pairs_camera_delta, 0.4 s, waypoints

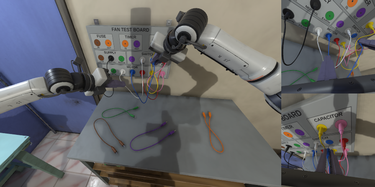R 69 -159 510, -22 3 98, 90 39 19, 11. L -92 -47 517, 57 -4 82, 70 -49 -51, 0. Base. Head 0 40. Camera 502, 0 -77 -64

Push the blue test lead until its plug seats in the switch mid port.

R: position x=-1 y=+0 z=+9 rotation rx=+0.1 ry=-0.1 rz=+0.1 grip=-11 | L: position x=+0 y=+0 z=+0
